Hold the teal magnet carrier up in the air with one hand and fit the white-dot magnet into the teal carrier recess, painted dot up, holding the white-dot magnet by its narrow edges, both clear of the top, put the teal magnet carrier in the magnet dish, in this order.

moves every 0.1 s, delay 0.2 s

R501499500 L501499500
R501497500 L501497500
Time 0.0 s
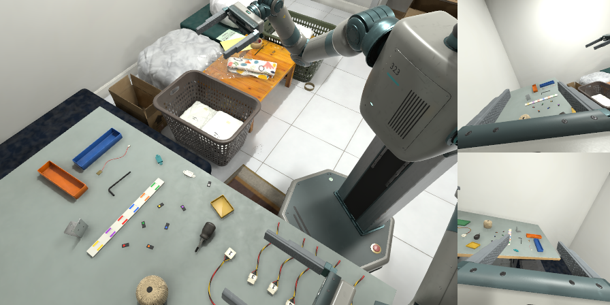C555 R484636454426518435433488573128e581689523 L510634285418507557557517580128e619692265

R501491500e499492500 L501491500e499492500
R501482500e499483500 L501482500e499483500
R502473500e498475501 L502473500e499475499
R502468500e496471502 L502468500e498472498
R502469500e496471502 L502469500e498472498
R501472500e498473501 L501472500e499474500
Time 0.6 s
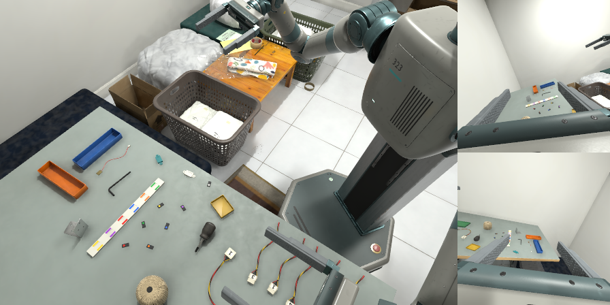C555 R484629454426518435433488573128e581682523 L510627285418507557557517580128e618685264

R501474500e500474500 L501474500e499475500
R501474500e500475499 L501475500e500475501
R501474500e500474499 L501474500e500474501
R501475500e501475499 L501475500e501475501
R501479500e504478497 L501479500e502478503
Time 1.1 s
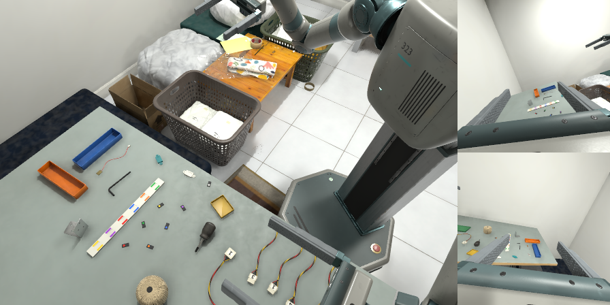C555 R484617454426518435433488573128e580670524 L510615285418507557557517580128e618673264

Re503486497
L502494500
hold
R501498500 L501498500
hold
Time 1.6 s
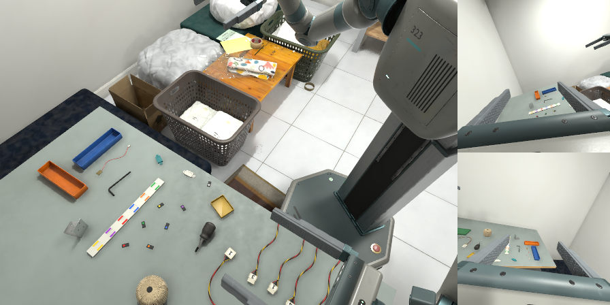C555 R484611454426518435433488573128e582664523 L510609285418507557557517580128e619667265

hold
R496507492501501498460 L501498500490501508493
R490517483502502496460 L501498500479502516481
R483528472503503493460 L501499499466503525500
R479536466504503491474 L501500499458504531488
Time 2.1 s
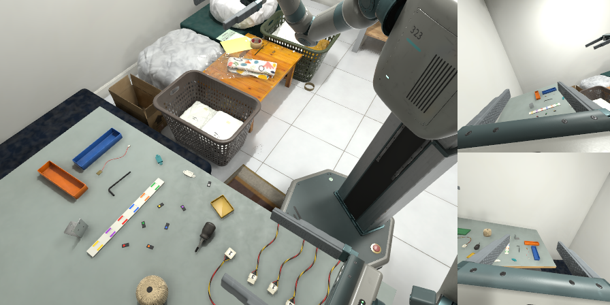C555 R483612453426519436433488574098e580664522 L510609285418507557557525578111e619667265

R476540462505503490500 L502499499453504534500
R476542462505504490500 L502499500451504536488e498501502
R476542462505504490500 L502499500450504536500
R476542462505504490500 L501499501450504536488
R475542462505504490500 L501499500450504536500
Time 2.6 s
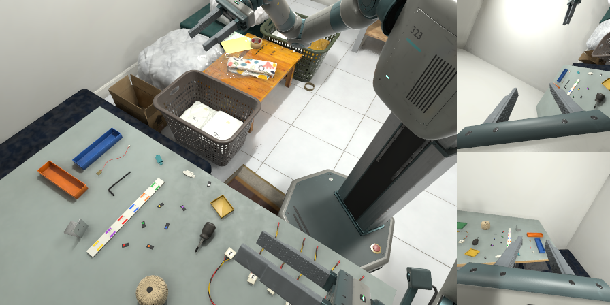C555 R473629437426533441436492576062e568666516 L510609285418507557532588536085e619667265

R476543462505504490500 L501499500450505536487e497500502
R476543462505504489500 L502499500450505536500
R476543463505504489500 L502498500451505536488
R476543463505504490500 L501499501451504536500
R476544463505504490500 L501499500451504537488
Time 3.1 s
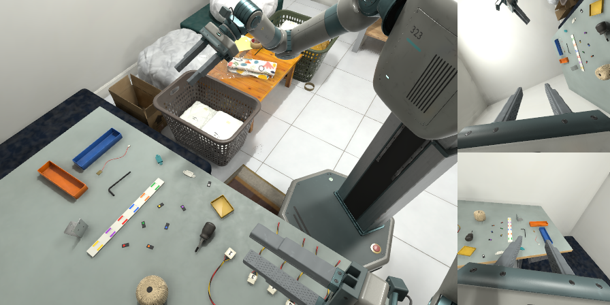C555 R462648420429549449440495580062e553670500 L510609285418508557481590460048e619667265

R476544464505504490500 L501499501450504537500
R476544465505504490500 L502499500450505536496e497501501
R477544465505504490500 L502499501450504536500
R478545466505504490500 L501498500450504536500
R478544468504504490500 L501498501450504536500
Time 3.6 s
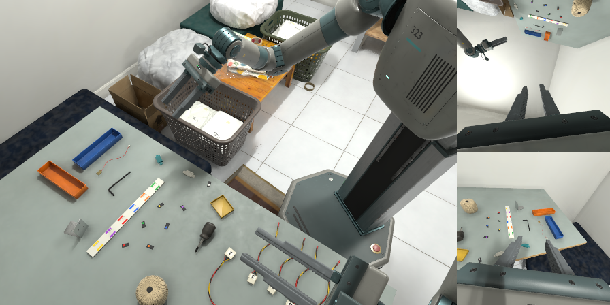C555 R451668404435563458444498583062e543674480 L510609285418507557445518418032e619668265

R480543472504504491500 L501499501450505536500
R484537479503503492500 L501499501451505536500e497501502
R489529486503502494500 L501499501451504536500
R494517494 L501498501452504535500
L502498501455504533500
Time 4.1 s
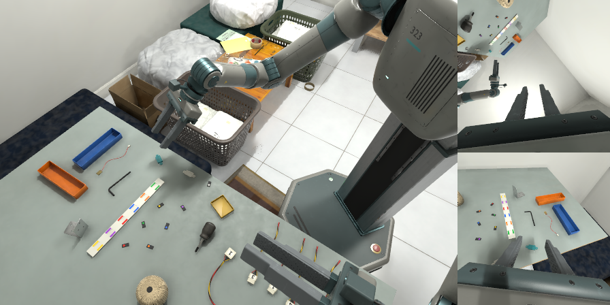C555 R442687391442574465449500586062e537674465 L510609284418507557454431443032e618667265

R501501500 L502498501462504528500
L501499501471503521500
L500500501483501513500
hold
L501499501
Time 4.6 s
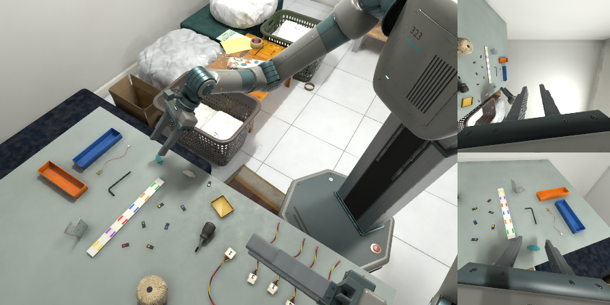C555 R441690389443575467449500586062e537674463 L510609284418507557491400500032e619667264

hold
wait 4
R501498502 L502498502
hold
hold
hold
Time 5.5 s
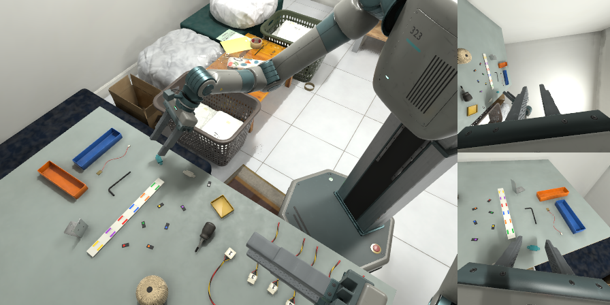C555 R441690390443575467449500586062e537674464 L510609285418507557492400501032e619667265

hold
R499509501
R497519501e506506495
R495530501500501500500
R493534500
R493532499
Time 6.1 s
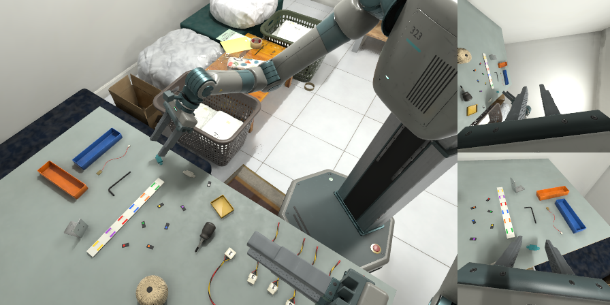C555 R440694390444576467449500586062e539676463 L510609285418507557492400501032e619668265

R495525499
R498514500
R500506501
hold
hold
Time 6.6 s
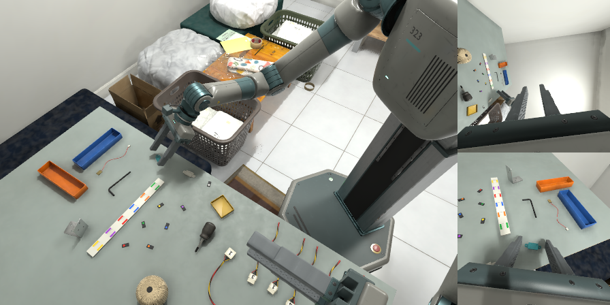C555 R437706389443575467450500586062e541678462 L510609285418507557492400501032e619668265

hold
R500500500
R500502500
R499504500
R499506500
R499506500
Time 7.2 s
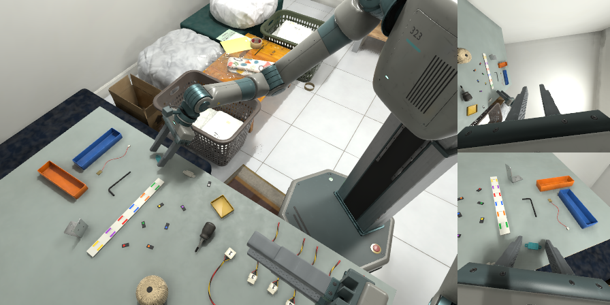C555 R437707389443575467450500586062e541678461 L510609285418507557492400501032e619668265

R500506500
R500505500
R500506500
R501499501
hold
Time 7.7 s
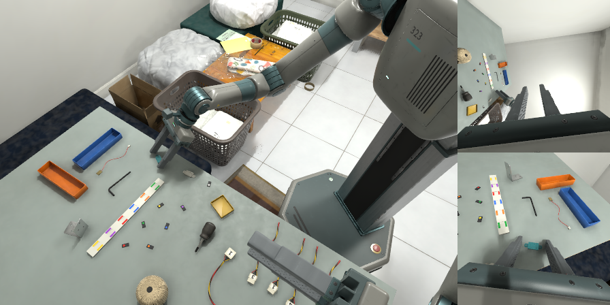C555 R437708389443575467450500586062e541678461 L511609285418507557492400501032e619667265

hold
hold
hold
hold
R501499501500500500460
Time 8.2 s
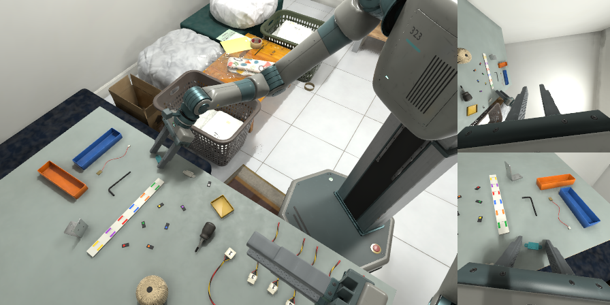C555 R437708389443575467450500586062e541678461 L510609285418507557492400501032e619668265

R501499501500500500460
R501499501500500500460
R500499501500500500490
R501497500500498500490 L500503506498501500500
R501493500500493501490 L498511515493502500500
R502487499501488501500 L495521527488503500500
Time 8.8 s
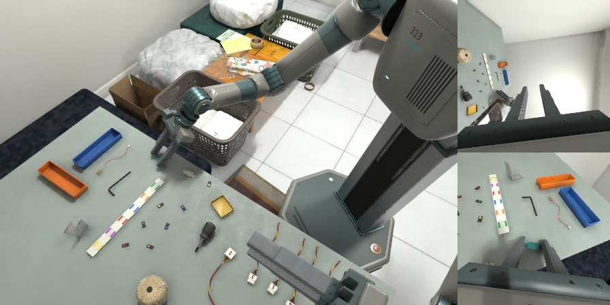C555 R437708389443576467450500586047e541678461 L510609285418507557492400501032e619668265

R503483499501482501500 L493530538483504501500
R505480497501479501500 L492535544481505501500
R507479496501477501500 L492538546479506501500e492505510
R509480495501477501500 L492539546479506500500e489505510
R511481494501477502500 L492540546478506500500e488504511
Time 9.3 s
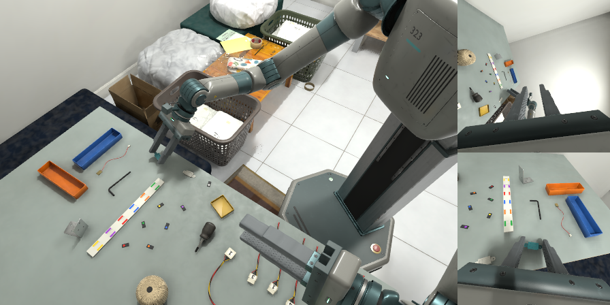C555 R438703388450575457432497573047e536672469 L507620298421519558493403522032e618669267

R512482493501477502500 L491540546479506500500e487504511
R513483492501477502500 L491539546479506501500e485504512
R514484491501477502500 L491540545479506501500e484504513
R516486491501477502500 L491541545478506501500e482504515
R517486491500477502500 L491542544479506500500e481504518
